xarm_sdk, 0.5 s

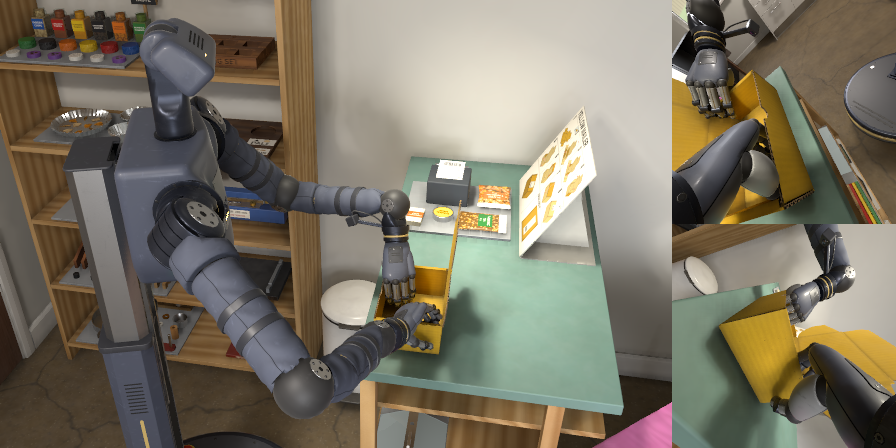R 534 -109 889, 67 13 -73, 15 94 31, 24, tips 15 26 125, 21 68 126, 4 61 123, -14 60 117, -26 76 110. L 494 80 863, 10 14 -98, 18 97 16, 26, tips 15 -26 124, 21 -66 125, 4 -66 125, -12 -67 121, -27 -69 109. Base. Camera 208 -1282 1951, 9 84 -54, 99 -12 -2
right.set_servo_cartesian([534.1, -109.1, 888.7, 157.4, 37.4, 156.4])
right.set_gripper_position(211)
right.move_thumb(14.6, 25.6, 124.5)
right.move_index(21.1, 67.8, 125.8)
right.move_middle(4.3, 61.0, 122.6)
right.move_ring(-13.5, 59.6, 117.5)
right.move_little(-26.3, 76.3, 109.6)
left.set_servo_cartesian([494.5, 80.0, 862.6, 171.0, 4.4, 169.1])
left.set_gripper_position(226)
left.move_thumb(15.1, -25.7, 124.5)
left.move_index(20.8, -66.2, 125.1)
left.move_middle(3.8, -66.3, 125.4)
left.move_ring(-12.4, -66.7, 121.4)
left.move_little(-27.0, -68.8, 109.2)
base.move(0.0, 0.0, 0.0)

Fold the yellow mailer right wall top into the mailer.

right.set_servo_cartesian([537.9, -114.1, 888.5, 157.4, 37.3, 155.6])
right.set_gripper_position(239)
right.move_thumb(14.6, 25.5, 124.5)
right.move_index(21.1, 67.3, 125.8)
right.move_middle(4.3, 67.5, 125.4)
right.move_ring(-11.0, 50.6, 113.4)
right.move_little(-26.9, 69.7, 109.2)
left.set_servo_cartesian([495.6, 84.3, 857.8, 172.4, 4.4, 169.4])
left.set_gripper_position(233)
left.move_thumb(15.9, -25.4, 124.4)
left.move_index(20.6, -65.8, 124.9)
left.move_middle(3.9, -66.4, 125.5)
left.move_little(-27.1, -68.6, 109.2)
